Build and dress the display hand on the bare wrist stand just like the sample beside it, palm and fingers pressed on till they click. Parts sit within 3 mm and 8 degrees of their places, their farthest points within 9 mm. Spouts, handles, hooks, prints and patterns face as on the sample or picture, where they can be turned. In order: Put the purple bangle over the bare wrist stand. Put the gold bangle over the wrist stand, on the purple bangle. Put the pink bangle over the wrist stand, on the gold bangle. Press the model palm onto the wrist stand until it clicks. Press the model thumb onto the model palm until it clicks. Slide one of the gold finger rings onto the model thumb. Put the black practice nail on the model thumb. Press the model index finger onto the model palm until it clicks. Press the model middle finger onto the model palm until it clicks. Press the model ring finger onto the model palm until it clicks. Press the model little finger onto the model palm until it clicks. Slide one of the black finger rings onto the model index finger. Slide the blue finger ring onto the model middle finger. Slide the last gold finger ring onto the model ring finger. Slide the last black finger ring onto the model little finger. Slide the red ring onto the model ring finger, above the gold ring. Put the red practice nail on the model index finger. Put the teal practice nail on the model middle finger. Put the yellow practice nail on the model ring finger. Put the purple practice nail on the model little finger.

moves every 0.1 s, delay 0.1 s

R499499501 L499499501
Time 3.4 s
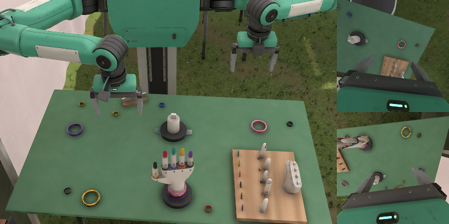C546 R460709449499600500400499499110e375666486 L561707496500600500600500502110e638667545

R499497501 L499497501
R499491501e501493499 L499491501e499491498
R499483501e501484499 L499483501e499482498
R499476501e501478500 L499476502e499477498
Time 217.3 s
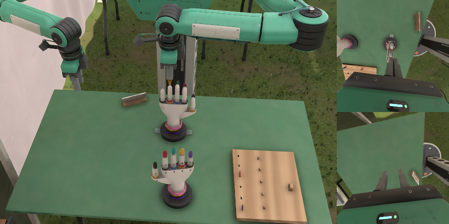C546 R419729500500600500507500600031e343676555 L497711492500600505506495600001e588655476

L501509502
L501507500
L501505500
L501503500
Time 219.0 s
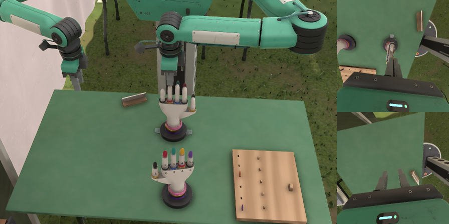C546 R419729500500600500507500600031e343676555 L497718492500600505506495600001e589658476

L502510500500500500500
hold
hold
hold
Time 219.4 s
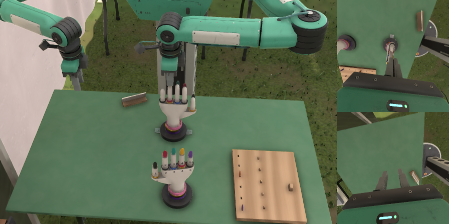C546 R419729500500600500507500600031e343676555 L497717492500600505506495600001e589658476

L502505501
L502501501500500500512
L501500501
L501499501
hold
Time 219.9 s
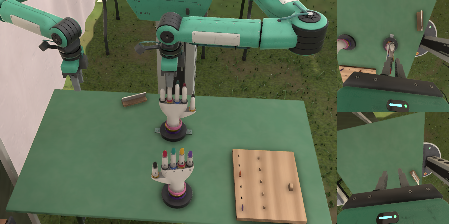C546 R419729500500600500507500600031e343676555 L497718492500600505506495600013e589658476

L501497501
L501489501
L502479499500499500500
L507476491500495500500
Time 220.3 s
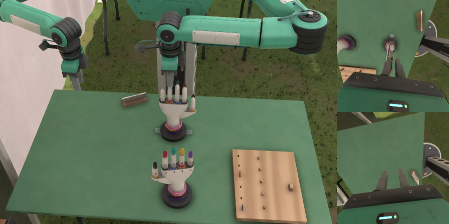C546 R419729500500600500507500600031e343676555 L497715492500600505506495600013e589656476

L513479482499490500505
L519487475499486499500
L522494469500483499500
L523501467500482499500
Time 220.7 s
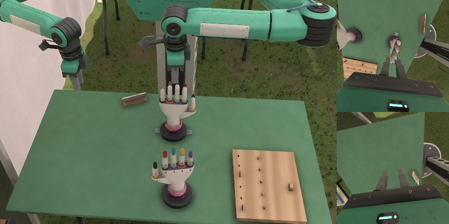C546 R419729500500600500507500600031e343676555 L502707483500600504489496599018e597653479

L524505467499481499500
L524508467499482499500e518503508
L523511467499482499500e515502507
L523513467499482499500
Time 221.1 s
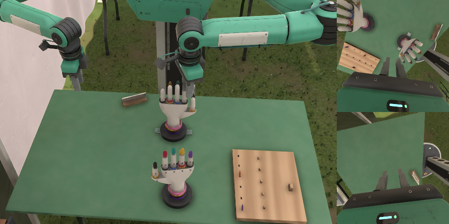C546 R419729500500600500507500600031e343676555 L512710468500600504462496593018e605654482

L523514468499482499500
L523516468499482499500
L523517468499482500500
L523518467498482500500
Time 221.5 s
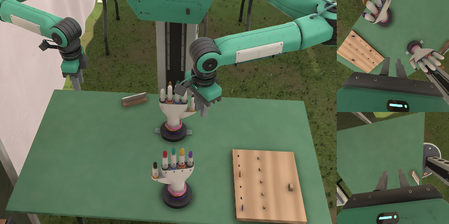C546 R419729500500600500507500600031e343676555 L521717453500600503438497579018e609657485

L523520467498482499500
L523522468499481499500
L523523467499481499500
L523524468499482500500
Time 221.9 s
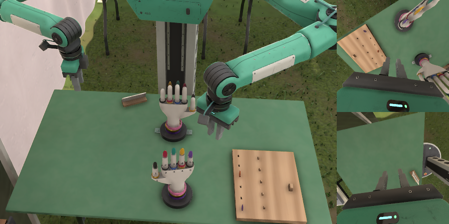C546 R419729500500600500507500600031e343676555 L531726438500600502419499558018e610662485

L523525468499482500500
L523527468498482499500
L522529468498482499500
L522532468499482500500
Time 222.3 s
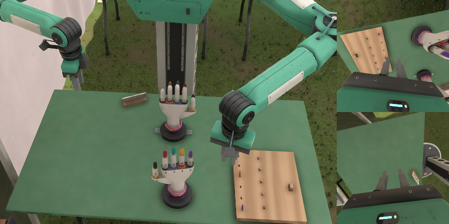C546 R419729500500600500507500600031e343676555 L540738423500600501406500534018e608668484

L522533469499483500500e485515493
L519533473498485500500
L514531479498488500500
L508524488499493500500
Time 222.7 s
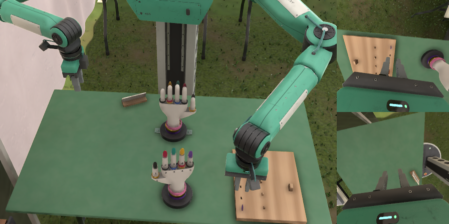C546 R419729500500600500507500600031e343676555 L549753410500600500400499509018e602675482

L503518496
L500510500
L499504501
L500500501
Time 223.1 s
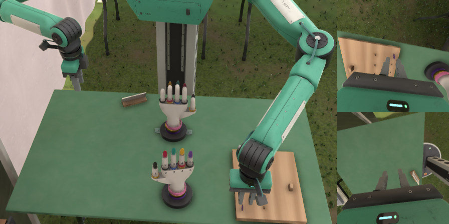C546 R419729500500600500507500600031e343676555 L550760407499600500400499505018e600678482

hold
L500499501
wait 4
L499499501
hold
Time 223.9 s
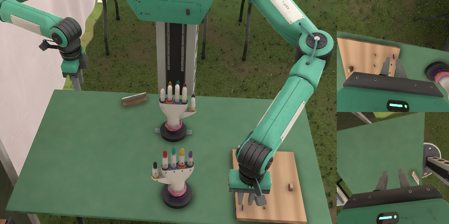C546 R419729500500600500507500600031e343676555 L550760407499600500400499506018e600678482

hold
hold
L499504501
L497509500
L497511500500499499500
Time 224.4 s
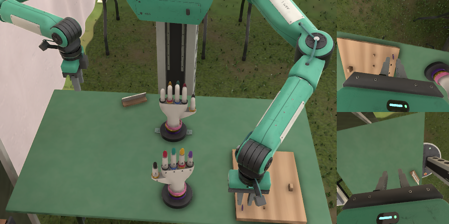C546 R419729500500600500507500600031e343676555 L549761407499600500400499506018e599679481

L499509501
L500505502500500500500
hold
L501499501
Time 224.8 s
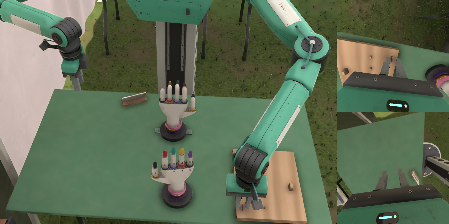C546 R419729500500600500507500600031e343676555 L549765407500600500400500505018e598680481

L501499501500500500482
hold
L500499501
hold
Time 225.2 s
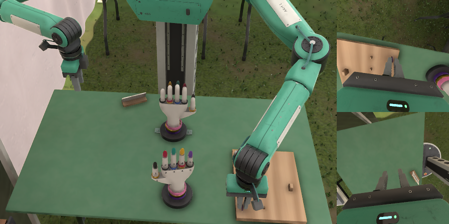C546 R419729500500600500507500600031e343676555 L549765407500600500400500505001e598680481

hold
hold
L500493501
L499486501
L497480505500503500500
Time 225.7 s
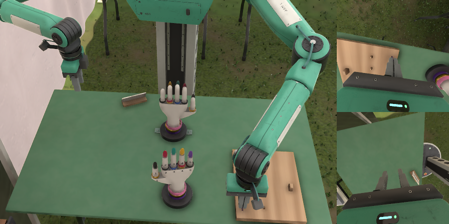C546 R419729500500600500507500600031e343676555 L549762407500600500400500505001e599679481

L493476512500506500500
L486471521500510500500
L480469529501515500500
L477469532501517501500
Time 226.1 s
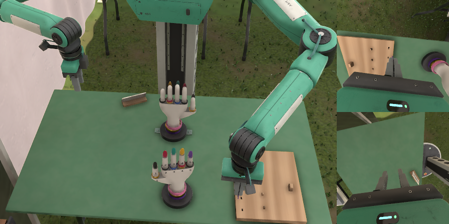C546 R419729500500600500507500600031e343676555 L543751415501600500402500520001e604673482

L476471534501518501500
L476472534501518500500
L475473534501518500500
L475474534502518501500e501486500
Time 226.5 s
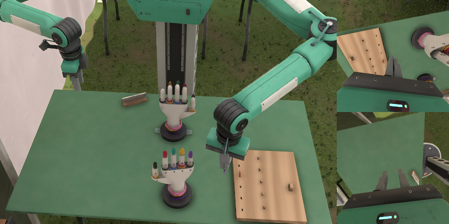C546 R419729500500600500507500600031e343676555 L533739430501600500411500546001e607667484

L476474535502518501500
L477475535501518500500
L476476534501518500500
L476476534501518501500
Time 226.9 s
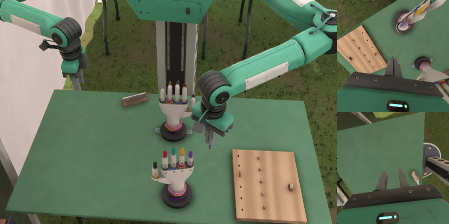C546 R419729500500600500507500600031e343675555 L523728445501600502427499568001e607662483

L476476534501518501500
L476476534501518501500
L476477534502518501500
L476478534502518501500
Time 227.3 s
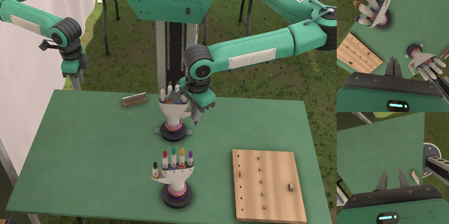C546 R419729500500600500507500600031e343675555 L513718460500600503448498586001e603658481

L476478534501518501500
L476479534501518501500e480489492
L477479534501518500500e479487492
L477480534501517501500e479489493
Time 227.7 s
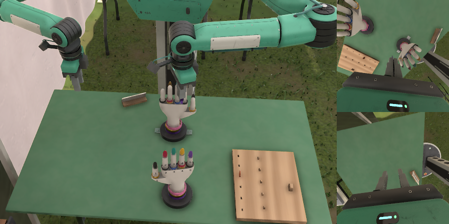C546 R419729500500600500507500600031e343675555 L503709475501600504474497596001e595653478

L477482534501517501500
L478485532501516501500
L481488528501515501500
L486495522501512501500
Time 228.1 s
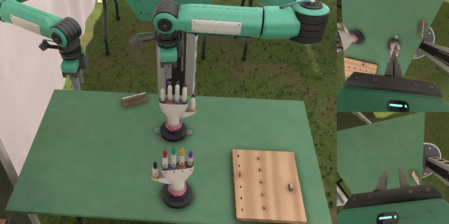C546 R419729500500600500507500600031e343676555 L493703488501600505498495600001e585649475

L490503517500508501500
L495515510500504501500
L499523504
L501524501
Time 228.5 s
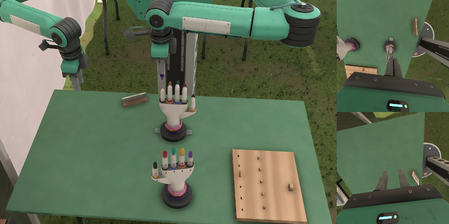C546 R419729500500600500507500600031e343676555 L490708493500600505506495600001e582653474

L502519500500500500500
L502511501
L501505501
hold
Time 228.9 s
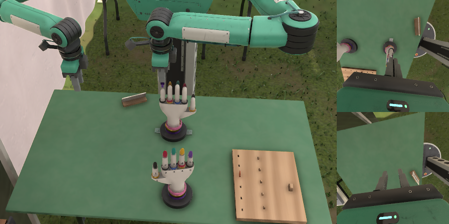C546 R419729500500600500507500600031e343676555 L490714492500600505506495600001e582656474

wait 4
L502499501
hold
hold
hold
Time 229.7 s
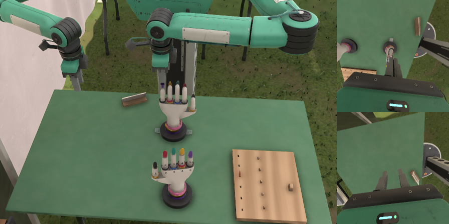C546 R419729500500600500507500600031e343676555 L490714492500600505506495600001e582656474

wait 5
L501502502
L501504503499500500500
L500507503
L500508502
L501507500
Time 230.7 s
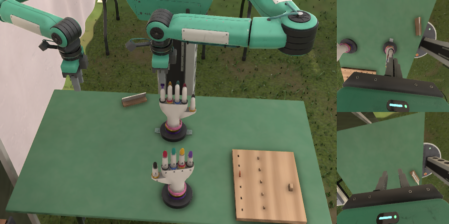C546 R419729500500600500507500600031e343676555 L490717493500600504506496600001e581658474

L502505499
L502503500
L502502501
L502502501
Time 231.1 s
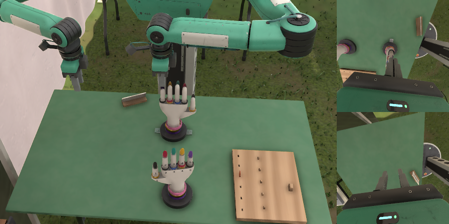C546 R419729500500600500507500600031e343676555 L490719493500600504506496600001e581659474

L502501501
L502501501
L502502501
hold
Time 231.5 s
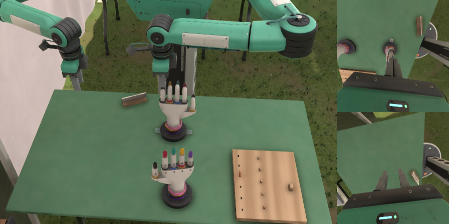C546 R419729500500600500507500600031e343676555 L490720493500600504506496600001e582659474

hold
hold
L501504500
L501507500
L501509501
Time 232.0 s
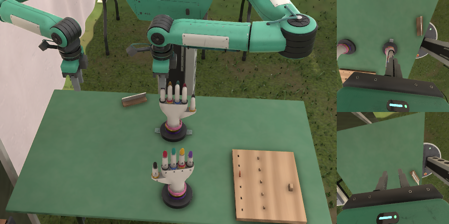C546 R419729500500600500507500600031e343676555 L490721493500600504506496600001e582660474

L501510501
L501510501
hold
hold
